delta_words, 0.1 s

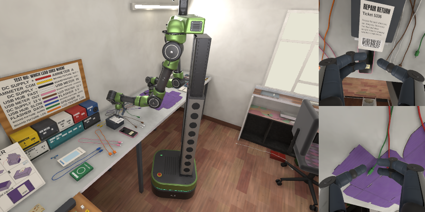R -69 895 1648, -3 98 20, -32 -20 93, 21, tips 0 -19 129, 12 18 131, -12 18 131. L -316 829 1236, 0 100 0, 52 0 86, 21, tips 0 19 130, 12 -19 130, -12 -19 131. Base. Camera 1757, 1 50 86, 100 -2 0

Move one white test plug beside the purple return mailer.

R left 16 up 1 near 84 tipnear 2 cw 9 open 1t500500500i500500500m500501500 L left 1 away 1 tipaway 0 open 1t500500500i500500500m500500500 B500500500
